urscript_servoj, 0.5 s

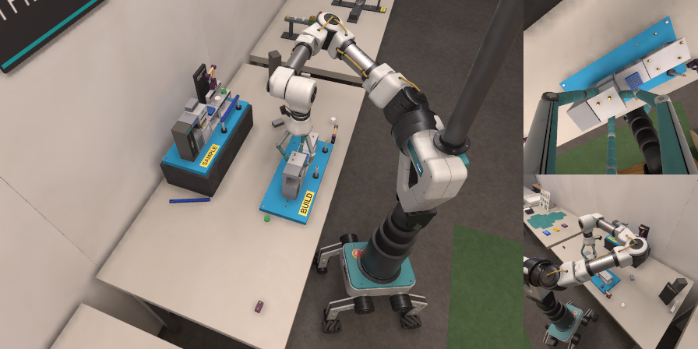R joints 121 58 -102 123 -73 90 58, 390 -177 160, 0 2 -100, -99 -10 0, 49, tips 0 -33 199, 20 14 199, -31 20 199. Torso joints 278. Base. Camera 523 585 1084, 0 -60 -80, -100 5 -3
servoj([2.1134, 1.0069, -1.7879, 2.1418, -1.2814, 1.5713, 1.0060])
rq_move(183)
set_thumb([0.000, -0.033, 0.199])
set_index([0.020, 0.014, 0.199])
set_middle([-0.031, 0.020, 0.199])
set_torso([0.278])
set_base([0.000, 0.000, 0.0000])

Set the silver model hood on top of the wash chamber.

servoj([2.1229, 1.0046, -1.7822, 2.1374, -1.2689, 1.5795, 1.0050])
rq_move(176)
set_thumb([0.000, -0.036, 0.199])
set_index([0.022, 0.015, 0.199])
set_middle([-0.032, 0.021, 0.199])
